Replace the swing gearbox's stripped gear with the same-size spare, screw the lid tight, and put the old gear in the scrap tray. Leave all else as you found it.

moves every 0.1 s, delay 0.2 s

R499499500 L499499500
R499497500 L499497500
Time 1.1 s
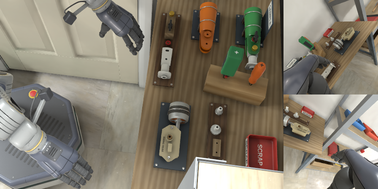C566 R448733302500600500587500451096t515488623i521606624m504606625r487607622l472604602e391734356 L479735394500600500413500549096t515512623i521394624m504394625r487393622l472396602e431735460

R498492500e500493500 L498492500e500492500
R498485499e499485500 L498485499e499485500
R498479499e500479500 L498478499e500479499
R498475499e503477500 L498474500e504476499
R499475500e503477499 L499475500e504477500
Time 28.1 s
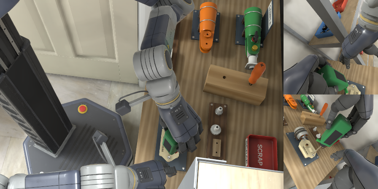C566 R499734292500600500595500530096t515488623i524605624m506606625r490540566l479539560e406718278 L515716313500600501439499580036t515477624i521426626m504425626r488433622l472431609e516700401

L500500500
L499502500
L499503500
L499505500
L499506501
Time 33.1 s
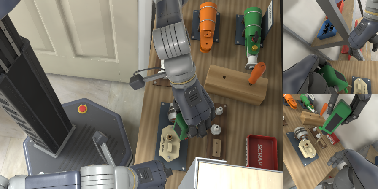C566 R499734292500600500596500529042t515518624i524574626m506577625r490540566l479539560e406718278 L524711324501600500452500588036t515477624i521426626m504426625r488433622l472431609e517699411

R524518537500517500500t500502500m500497500 L532497546500518500500e487496535
R526520541500518500500i500498500 L531498546500518500500e490494529
R526520540500518499500t500507499i499496499m500496499r500501498l500500498 L531498545500518500500e494492523
R522522534500515499500t500501500i500499500m500499500r500500499l500500499 L529498543500518500500e498490518
R516523525500512499500t500501500i500501500 L527499540500517500500e502488514
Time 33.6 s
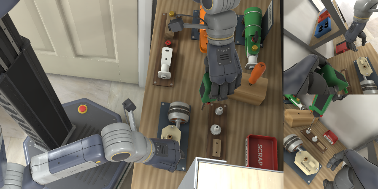C566 R511744310499600500600501501029t515524624i524568626m507569625r490540566l479539560e415720284 L542710349501600499484501599036t515477624i521426626m504426625r487432622l472431609e509698433

R508521513500507499500r500500501l500500501 L525500537500515499500e504488510
R501516504 L523501534500514499500e505488507
R498509500 L520502531500513500500e507488504
L519502529500512500500e508487503
L515502522500509499500
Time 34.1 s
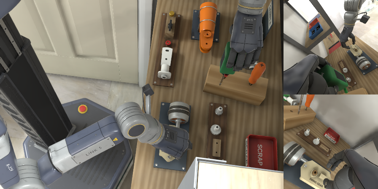C566 R518754320500600500599500487027t515526624i524568626m507568625r490540566l479539560e423720287 L557711370500600498514502599036t515477624i521426626m504426625r487432622l472431609e510692440

L509501514501506499500
L503499507
hold
hold
L498499499500501500500t501471490
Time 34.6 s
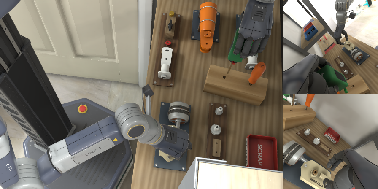C566 R518755320500600500599500487027t515526624i524568626m507568625r490540566l479539560e423720287 L564712379501600498526501597036t515477624i521426626m504426625r487432622l472431609e512687441

hold
L499498499500500500500
L498498499
R498502500 L497501498
R498505499 L497504497501500501500
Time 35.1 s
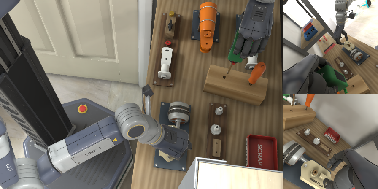C566 R518755319500600500599500487027t515526624i524568626m507568625r490540566l479539560e423720287 L564712379500600498526501596036t514477624i521426626m504425625r487432622l472431609e513687441

R497509499 L497510497
R497511499 L497516497501500501500
R498511500 L497523498
R498510500 L498528499
R498506499 L498528500e494509498
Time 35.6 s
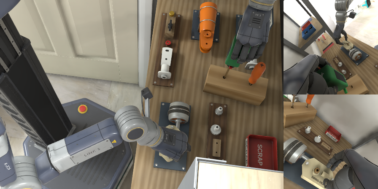C566 R517759319500600500599500487027t515526624i524568626m507568625r490540566l479539560e421721288 L563719378499600500526501596036t514477624i521426626m504425625r487432622l472431609e512689440

R498503499 L498524500t503471491i499519495e495506499
L498515500
L498506500
L499501499
hold
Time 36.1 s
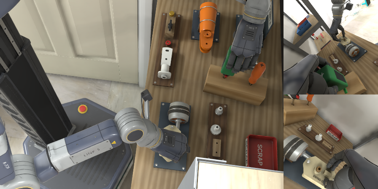C566 R517762319500600500599500487027t515526624i524568626m507568625r490540566l479539560e420721290 L563732378498600500526501596036t514477624i521426626m504425625r487432622l472431609e508694439

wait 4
L498497499t504470490m501511497
hold
L498497499
hold
Ri500499499
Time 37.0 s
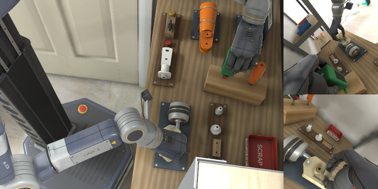C566 R517762319500600500599500487027t515526624i524568626m507568625r490540566l479539560e420721290 L563732378499600500526501596036t514477624i521426626m505425625r487432622l472431609e508695438

Rt500504500i500495500m500496500 L498499500t503477494i499514497m500509498
Rt500505500m500495500 Lt501492498i500505499m500503499
Rm500495500 Lt500501500i500499500m500499500r500499500l500499500
Rt500504500i500495500m500495500 Lt500502500i500498500m500498500r500497500l500497500
Rt500504500i500494500m500495500 Lt500503500i500497500m500497500r500496500l500496500
Ri500494500m500495500 Lt500503500i500496500m500496500r500495500l500495500
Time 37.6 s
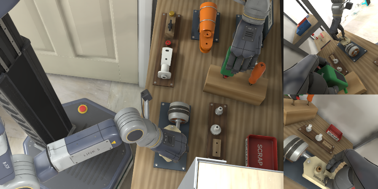C566 R517762319500600500599500487018t515530624i524564626m507563625r490540566l479539560e420721290 L563732378499600500526501596039t514479624i521425626m505424626r487432622l472431609e508695439

Rt500504500i500494500m500495500 Lt500511500i500491500m500491500r500488500l501488500
Rt500499500i500494500m500495500 Lt500509500i500494500m500495500r500488500
Rt500499500m500499500 Lt501507500
Rt500507498i499497498m499497498r500500499l500500499 Lt501502500l500496500
Rt501514496i499496497m499496497r500500497l501500497 Lm499501500
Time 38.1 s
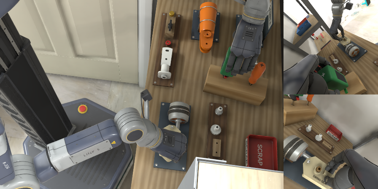C566 R517761319500600500599500487010t515532625i524556626m507557626r490540566l479539560e420721290 L563732378499600500526501596057t514489624i521417626m505416626r487419622l473418609e508695439

Rt502519494i498494496m499494496
Rt502517494i498493497m500494497r500500497 L498498499
R499499500t502515495m500493497r500500497l501500497 L499495499
Ri499492497 L499489499
R499496499r500500497 L499480500
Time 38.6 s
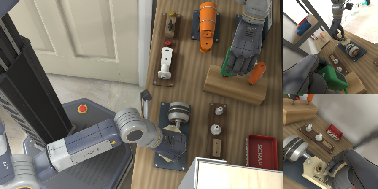C566 R517762319500600500599500487007t515534624i523557625m506557625r490540563l479539557e420721290 L562732378499600500526501596058t515490624i521417626m504417626r487417622l473415609e508695439

R499494499t501514495r500500497l500500498 L498473500
R499493500 L498469500
R498493500 L498470499
R499494499r499501498l500501498 L499478499
L499486500e506491502
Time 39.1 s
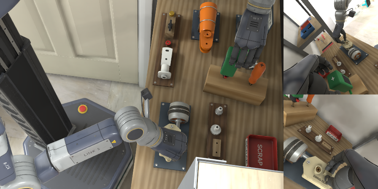C566 R517759320500600500599500487007t515534624i524556625m506557625r491540559l479539553e420721289 L563719378499600500526500596058t515490624i521417626m504417626r487417622l473415609e511691439

R499498499 L499493500
hold
Rr500501499l500501499
hold
R498500500
hold
Rr500502499l500501500
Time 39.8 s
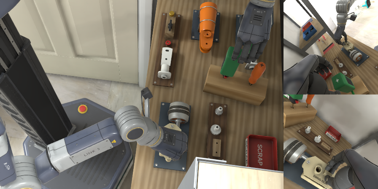C566 R517758319500600500599500487007t515534624i524556625m506557625r490541556l478541551e421721289 L563714378499600500526501596058t515490624i521417626m504417626r487417622l473415609e513688440

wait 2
R499495500 L493500493500497500500t500491501i500508500m500509500r500508500l500508500
R499492499 L487500485500493500500t500488501i500512500m500511500r500511500l500511500
R498490499 L478499475500489500500t500498500i500500499m500501500r500506500l500505500
R497490497500499500500 L471499467500484499500t500492499i500503499m500502499r500505500l500504500
R493494488500496500500e493500497 L468503464500482499500t500500499m500501499e486519496
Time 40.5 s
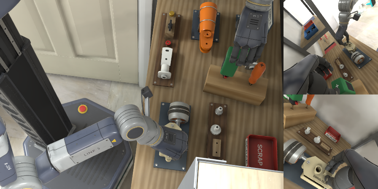C566 R517756319500600500599500487007t515534624i524556625m506557625r490543556l478542551e421721288 L559714373499600500519501598041t515481625i521425626m504426626r487425622l473423609e511690440

R489497477500492500500 L468509464500482500500t500493499i500508500m500506499e485519494
R485499469500488500500 L468519465500482500500t501490498i500508499m500505499e482523490
R483500465500486500500 L469528466500482500500t500500501i500499500m501500500
R482500463500486500500 L469531467500482500500t500495500i500501500m500501500
R483499463500486500500 L469532467500482500500t499505501i500498501m500500501
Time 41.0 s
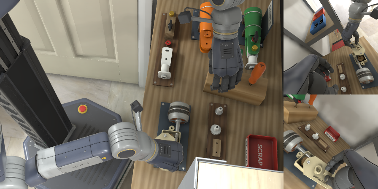C566 R512754309500600500600500501007t515534624i524556625m506557625r490543556l478542551e414722289 L543721354499600500486500599029t516474623i521430625m504429625r487428622l473425610e503701437

R486499470500489500500e488494482 L469532467500482499500t500502500
R490500479500492500500 L469532468500482499500
R494500489 L470532469500482499500
L472533471500484499500e467517475
L479533479500488499500
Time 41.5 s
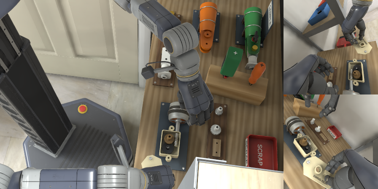C566 R506754293500600500598500521007t515534624i524556625m506557625r490543556l478542551e405720285 L526739336499600500453500588034t515477624i521428625m504429625r487428622l473425610e486716425

L487530488500492499500
L494523495500496500500
L498516500
L500508502
hold
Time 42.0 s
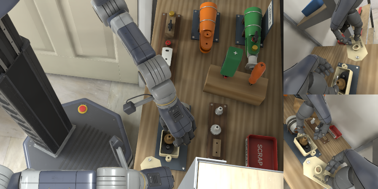C566 R505754293500600500598500521007t515534624i524556625m506557625r490543556l478542551e405720284 L518754327500600500439500579034t515477624i521428625m504429625r487428622l473425610e472722418

hold
R499500501500499500500
hold
R499499500 L500500501
L501500502
hold
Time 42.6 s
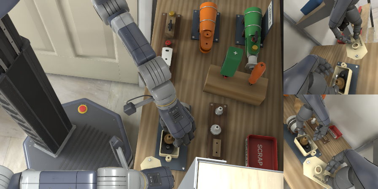C566 R505754293500600500598500522007t515534624i524556625m506557625r490543556l478542551e405720284 L518756327500600500439500579034t515477624i521428625m504429625r487428622l473425610e472722418

L499499501
hold
hold
L498503501
L498508501
L498512502
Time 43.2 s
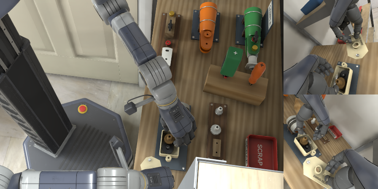C566 R505754293500600500598500522007t515534624i524556625m506557625r490543556l478542551e405720284 L518755327500600500439500579034t515477624i521428625m504429625r487428622l473425610e472722419

L497514502
L498511502
L499507501
hold
hold
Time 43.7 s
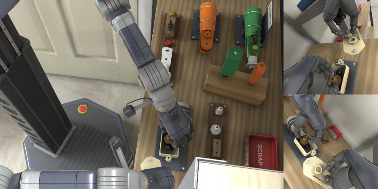C566 R505754293500600500598500522007t515534624i524556625m506557625r490543556l478542551e405720284 L517762328500600500439500579034t515477624i521428625m504429625r487428622l473425610e474721421

hold
Lt500496500i500505500m500505500r500506500l500504500
hold
Lt500496500i500505500m500505500r500506500
Lt500496500i500505500m500506500r500506500l500505500
Rt502515495m499492496 Li500505500m500505500r500506500
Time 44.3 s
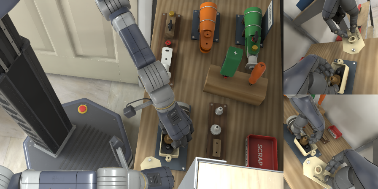C566 R505754293500600500598500522007t515534624i524556625m506557625r490543556l478542551e405720284 L517762328500600500439500579028t515475624i521432625m504432626r487432622l473428610e474721422

Lt500496500i500505500m500506500r500506500l500505500
Lt500496500i500505500m500506500r500506500l500506500
Li500505500m500506500r500506500l500506500
Lt500496500i500505500m500506500r500506500l500506500
Lt499496500i500506500m500506500r500506500l500506500
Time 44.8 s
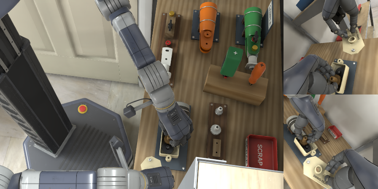C566 R505754293500600500598500522007t515534624i524556625m506556625r490543556l478542551e405720284 L517762328500600500439500579015t515470624i521439626m504440626r487440622l472435610e474721422

Lt499496500i500506500m500506500r500505500l500506500
Lt500497499i500503499m500501499l500507500
L499500501t501492497i499504497
Lt502489496i499506497m500500498
L499499501
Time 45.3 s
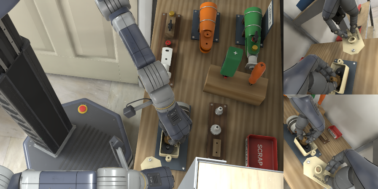C566 R505754293500600500598500522007t515534624i524556625m506556625r490543556l478542551e405720284 L517762328500600500439500579006t515467625i522443627m504448626r487448622l472444610e474721421

L499497501t502490497i499509497m500503499r500502500l500502500
L499494501t501492498
L499490501
L499484500
L500479500
